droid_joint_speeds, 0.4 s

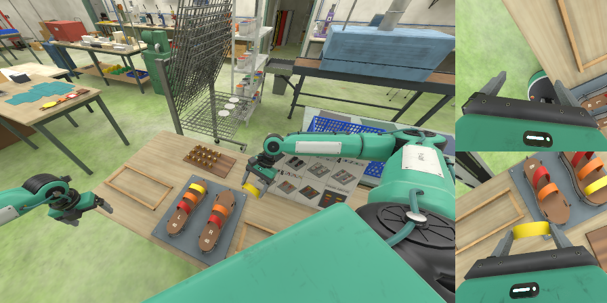R joints 61 71 -82 123 99 -67 -71, 392 -254 964, -22 44 -87, 90 44 -1, 79. L joints 83 62 -104 105 -99 71 -133, 539 358 931, 0 0 -100, 3 -100 0, 105. Torso joints 734. Base. Head -23 46. Camera 129 -32 1526, 64 -27 -72, -39 -92 0

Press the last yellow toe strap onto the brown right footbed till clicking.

[-0.06, -0.79, 0.02, -0.71, 0.30, -0.31, -0.61, 0.37, 0.00, 0.00, 0.00, 0.01, 0.00, 0.00, 0.00, 0.05, 0.000, 0.000, 0.000, 0.000, 0.00, 0.00]
